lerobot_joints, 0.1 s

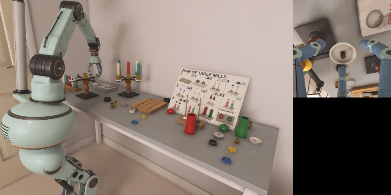R joints -31 28 93 -7 53 81, 443 263 160, 1 -3 -100, 70 -71 2, 74, tips 0 -45 147, 39 22 146, -39 22 147. Torso joints 266. Base. Camera -415 -940 475, 74 58 -33, 63 -78 3
{"j1.pos": -30.9, "j2.pos": 27.9, "j3.pos": 93.1, "j4.pos": -7.2, "j5.pos": 52.5, "j6.pos": 80.6, "grip.pos": 52, "thumb_x.pos": 0.0, "thumb_y.pos": -44.7, "thumb_z.pos": 146.8, "index_x.pos": 39.0, "index_y.pos": 22.3, "index_z.pos": 146.5, "middle_x.pos": -38.8, "middle_y.pos": 22.4, "middle_z.pos": 146.7, "t1.pos": 266.1, "forward.pos": 0.0, "left.pos": 0.0, "turn_left.pos": 0.0}

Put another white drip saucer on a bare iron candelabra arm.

{"j1.pos": -30.9, "j2.pos": 27.7, "j3.pos": 93.0, "j4.pos": -7.2, "j5.pos": 52.8, "j6.pos": 80.6, "grip.pos": 52, "thumb_x.pos": 0.0, "thumb_y.pos": -45.8, "thumb_z.pos": 146.7, "index_x.pos": 38.9, "index_y.pos": 22.1, "index_z.pos": 146.5, "middle_x.pos": -38.9, "middle_y.pos": 22.2, "middle_z.pos": 146.8, "t1.pos": 266.1, "forward.pos": -0.1, "left.pos": 0.1, "turn_left.pos": 0.0}
